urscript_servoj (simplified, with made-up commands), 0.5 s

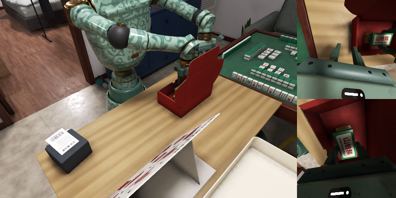R joints 96 5 -105 69 118 -88 2, 533 2 864, 0 1 -100, 100 -3 0, 55. L joints 63 37 -53 106 99 -117 80, 519 165 912, 20 -15 -97, -24 -97 10, 36. Torso joints 297. Base. Camera 995 -633 1442, -58 49 -65, 68 73 -5
right: servoj([1.6689, 0.0796, -1.8406, 1.2091, 2.0642, -1.5279, 0.0333])
right: rq_move(128)
left: servoj([1.0932, 0.6410, -0.9323, 1.8485, 1.7277, -2.0348, 1.4039])
left: rq_move(172)
set_torso([0.297])
set_base([0.000, 0.000, 0.0000])

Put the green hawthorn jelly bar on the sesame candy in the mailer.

right: servoj([1.6099, 0.0563, -1.8732, 1.1528, 2.0109, -1.4602, -0.0124])
right: rq_move(135)
left: servoj([1.0947, 0.6400, -0.9321, 1.8461, 1.7287, -2.0354, 1.4029])
